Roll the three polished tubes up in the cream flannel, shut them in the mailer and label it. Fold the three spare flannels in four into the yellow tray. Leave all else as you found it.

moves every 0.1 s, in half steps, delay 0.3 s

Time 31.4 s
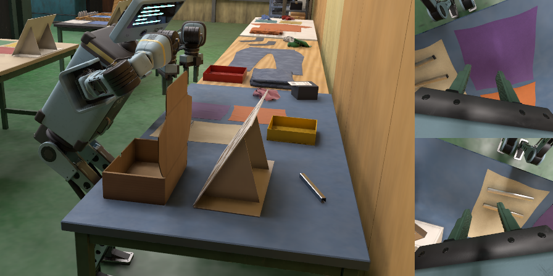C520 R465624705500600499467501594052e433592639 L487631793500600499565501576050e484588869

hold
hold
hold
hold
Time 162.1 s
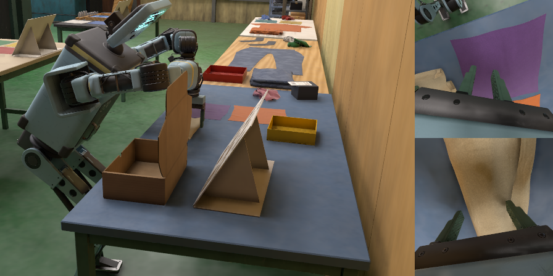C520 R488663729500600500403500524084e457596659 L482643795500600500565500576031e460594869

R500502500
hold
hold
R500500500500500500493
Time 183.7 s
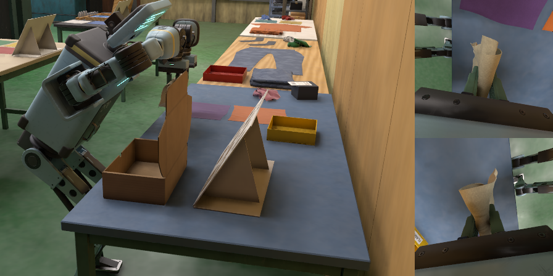C520 R470623715499600501403499523020e441578644 L479624746500600500597500477020e478582822

R501500496 B500497500
B500497500
B500496500
B500495500
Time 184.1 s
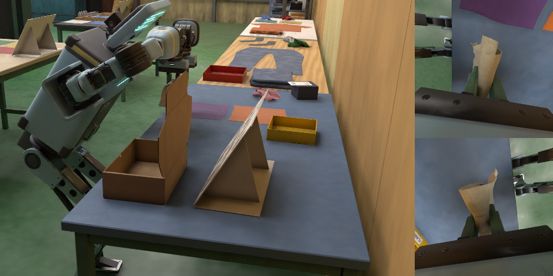C520 R470623714499600501403499523020e441578643 L479624746500600500597500477020e478582821

B500495500
B500494500
B500493500
B500493500
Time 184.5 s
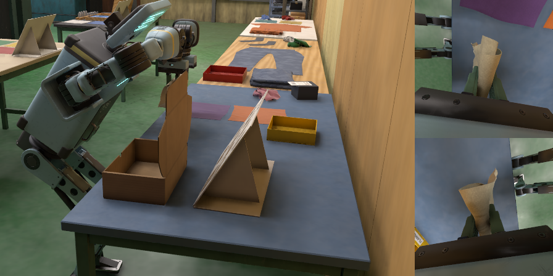C520 R470623713499600501403499523020e441578641 L479624744500600500597500477020e478582819

B500492500
B500492500
B500491500
B500491500
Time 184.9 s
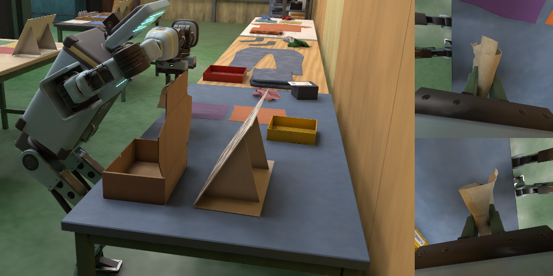C520 R470623710499600501403499523020e440578638 L478624741500600500597500477020e477582816

B500491500
B500490500
B500490500
B500490500
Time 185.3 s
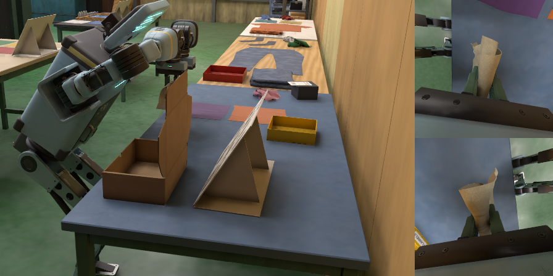C520 R469623706499600501403499523020e439578634 L478624737500600500597500477020e476582812

B500489500
B499489501
B499489500
B500490500
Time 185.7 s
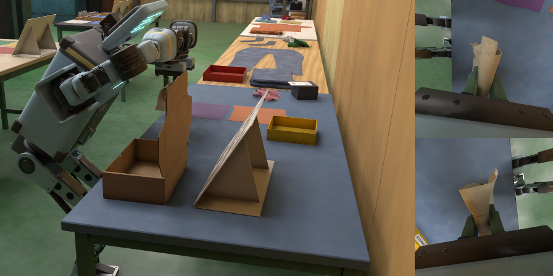C520 R468623701499600501403499523020e439578629 L477624733500600500597500477020e476582808

B500490500
B500489500
B500489500
B500490500
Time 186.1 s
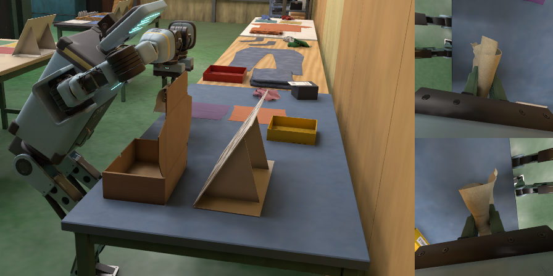C520 R467623697499600501403499523020e438578626 L476624729500600500597500477020e475582804

B500490500
B500490500
B500491500
B500491500
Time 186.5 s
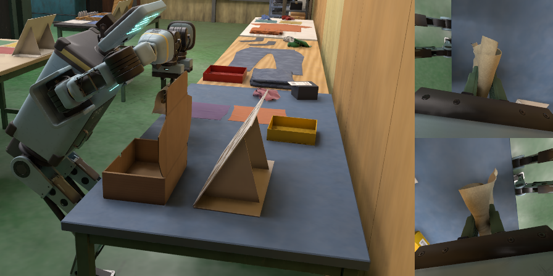C520 R466623692499600501403499523020e437578620 L475624723500600500597500477020e474582799

B500491500
B500492500
B500493500
B500493500
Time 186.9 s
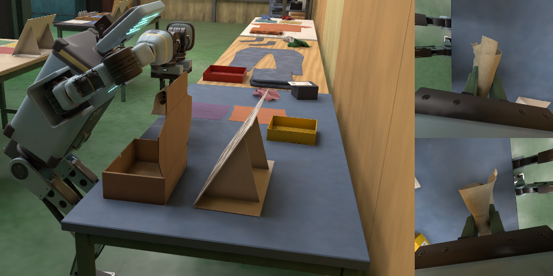C520 R466623688499600501403499523020e436578616 L474624719500600500597500477020e473582795

B500494500
B500494500
B500495500
B500495501
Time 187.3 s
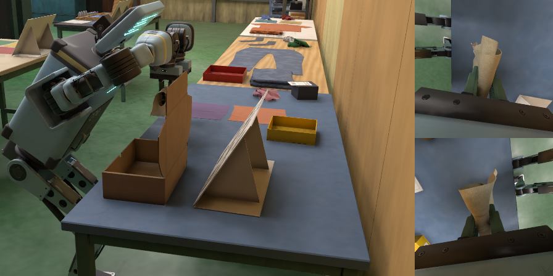C520 R465623685499600501403499523020e436578613 L474624716500600500597500477020e473582792

B500496500
B500497500
B500498500
hold
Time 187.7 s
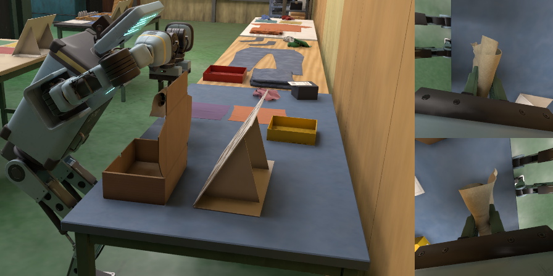C520 R465623683499600501403499523020e436578611 L474624714500600500597500477020e472582790

B500499500
hold
hold
B500499500
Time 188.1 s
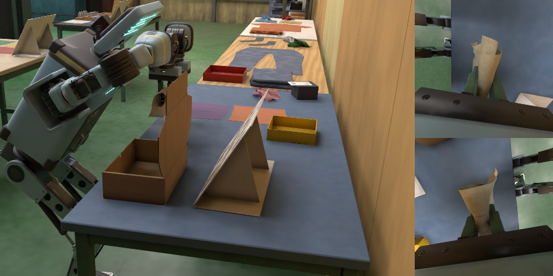C520 R465623682499600501403499523020e436578610 L473624713500600500597500477020e472582789

B500497500
B500497500
B500496500
B500496500
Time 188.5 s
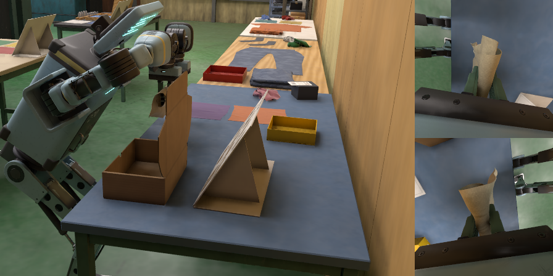C520 R465623681499600501403499523020e435578610 L473624713500600500597500477020e472582788

B500495500
B500494500
B500493500
B500493500
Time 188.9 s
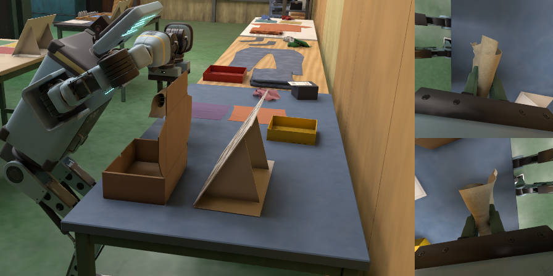C520 R464623679499600501403499523020e435578608 L473624711500600500597500477020e472582787

B500493500
B500492500
B500491500
B500491500
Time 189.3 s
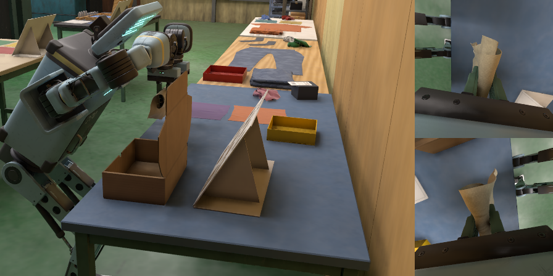C520 R464623676499600501403499523020e435578605 L473624708500600500597500477020e471582783

B499491500
B499490500
B500490500
B500490500
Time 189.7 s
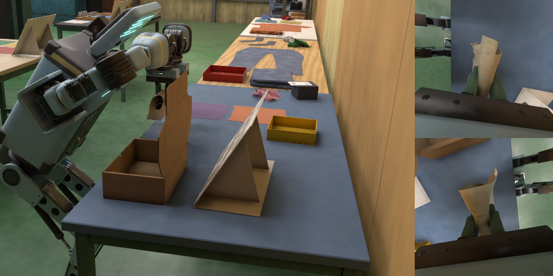C520 R463623672499600501403499523020e434578601 L472624704500600500597500477020e470582780

B500490500
B500489500
B500489500
B500489500
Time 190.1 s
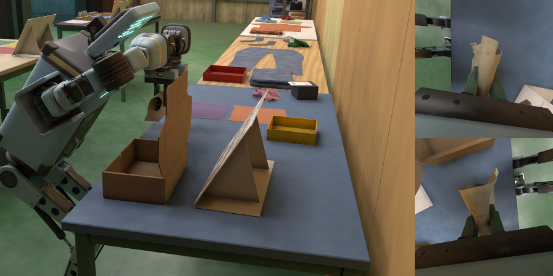C520 R462623668499600501403499523020e433578596 L471624699500600500597500477020e470582775

B500490500
B500490501
B500490501
B500489500
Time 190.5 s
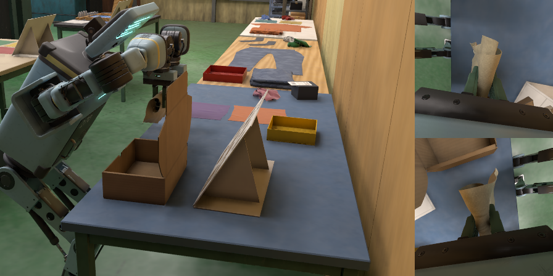C520 R462623663499600501403499523020e432578592 L470624695500600500597500477020e469582770

B500490500
B500490500
B500491500
B500491500
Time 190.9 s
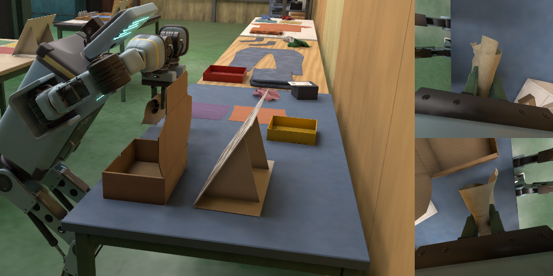C520 R461623659499600501403499523020e432578587 L469624690500600500597500477020e468582766

B500492500
B500492500
B500492500
B500493500
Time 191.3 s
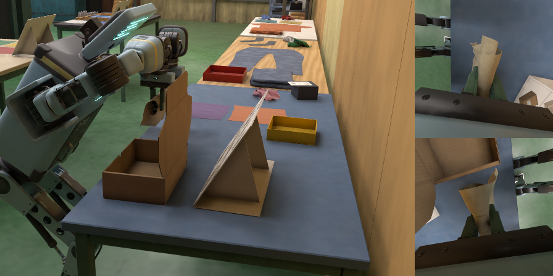C520 R460623655499600501403499523020e431578583 L469624686500600500597500477020e467582762

B500494500
B500495500
B500495500
B500495500
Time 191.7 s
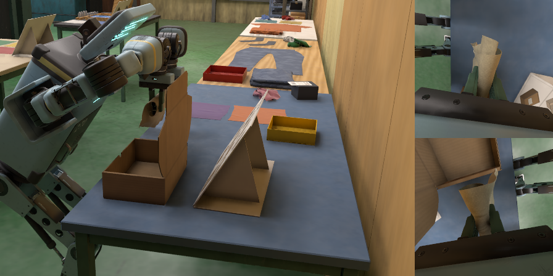C520 R460623652499600501403499523020e430578580 L468624683500600500597500477020e467582759

B500496500
B500497500
hold
hold
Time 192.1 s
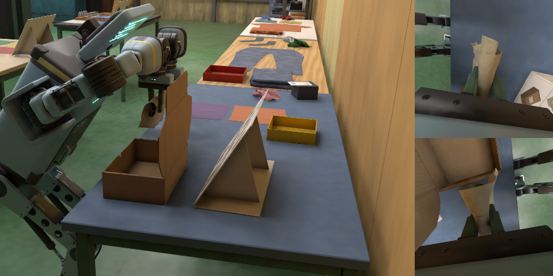C520 R459623650499600501403499523020e430578578 L468624681500600500597500477020e466582757

hold
B500499500
hold
B500498500
B500497500
B500497500
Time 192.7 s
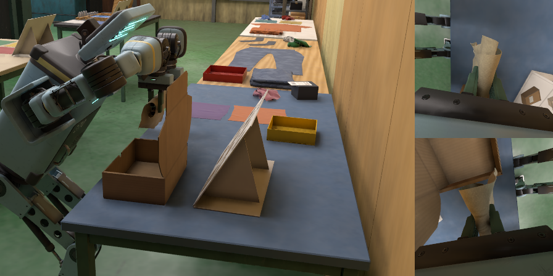C520 R459623649499600501403499523020e430578578 L468624681500600500597500477020e466582756

B500496500
B500495500
B500495500
B500494500
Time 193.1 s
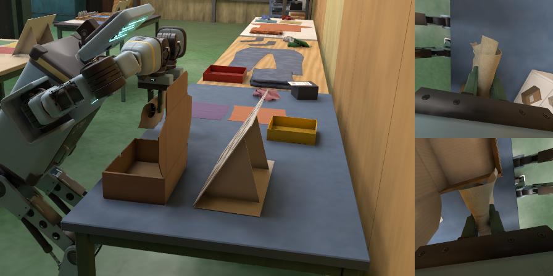C520 R459623648499600501403499523020e430578576 L468624679500600500597500477020e466582755

B499494500
B499493500
B500492500
B500492500
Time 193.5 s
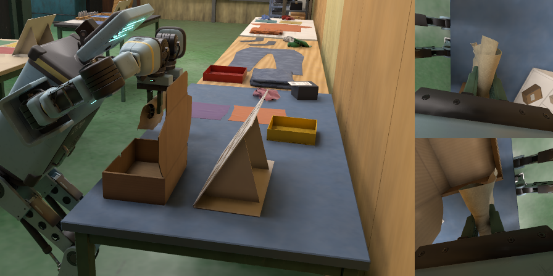C520 R459623646499600501403499523020e429578574 L467624677500600500597500477020e466582753

B500492500
B500491500
B500491500
B500490500
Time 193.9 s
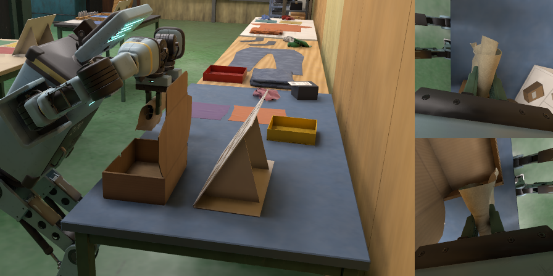C520 R458623642499600501403499523020e429578570 L467624674500600500597500477020e465582749

B500490500
B500490500
B500490500
B500489500
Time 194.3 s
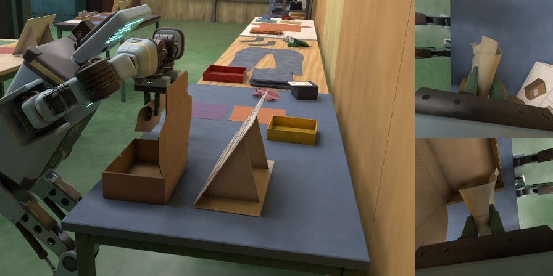C520 R457623638499600501403499523020e428578566 L466624670500600500597500477020e464582745

B500489500
B500489501
B500490501
B500490500
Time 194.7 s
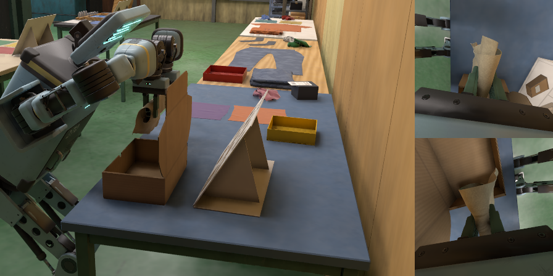C520 R456623634499600501403499523020e427578561 L465624665500600500597500477020e463582740

B500490500
B500489500
B500489500
B500490500
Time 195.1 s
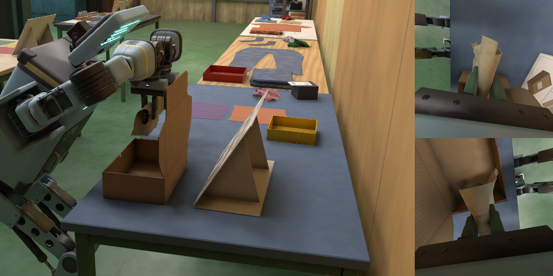C520 R456623629499600501403499523020e427578557 L464624661500600500597500477020e463582736

B500491500
B500491500
B500491500
B500491500
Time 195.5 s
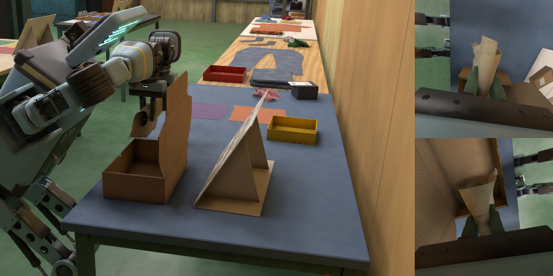C520 R455623624499600501403499523020e426578553 L464624656500600500597500477020e462582731

B500492500
B500493500
B499493500
B499493500
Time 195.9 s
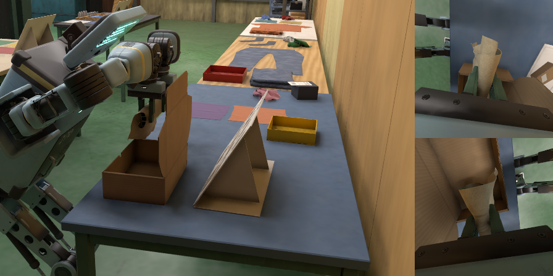C520 R454623621499600501403499523020e425578549 L463624652500600500597500477020e461582727

B500494500
B500495500
B500495500
B500496500
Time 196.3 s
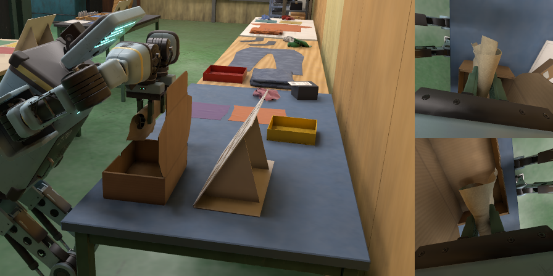C520 R454623618499600501403499523020e425578546 L462624649500600500597500477020e461582725

B500497500
B500498500
B500498500
hold
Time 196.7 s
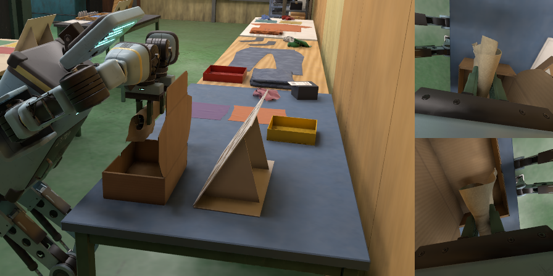C520 R453623616499600501403499523020e424578544 L462624647500600500597500477020e460582723

hold
hold
B500499500
B500497500
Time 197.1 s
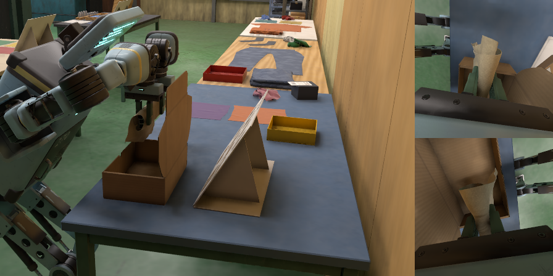C520 R453623615499600501403499523020e424578544 L462624646500600500597500477020e460582722

B500496500
B500495500
B500495500
B500494500
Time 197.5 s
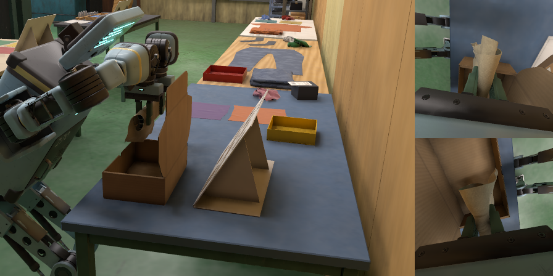C520 R453623614499600501403499523020e424578543 L462624646500600500597500477020e460582721

B500494500
B500493500
B500492500
B500491500
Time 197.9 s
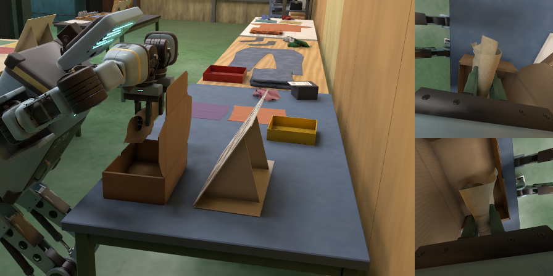C520 R453623612499600501403499523020e424578540 L461624643500600500597500477020e460582719

B500491500
B500490500
B500490500
B500490500
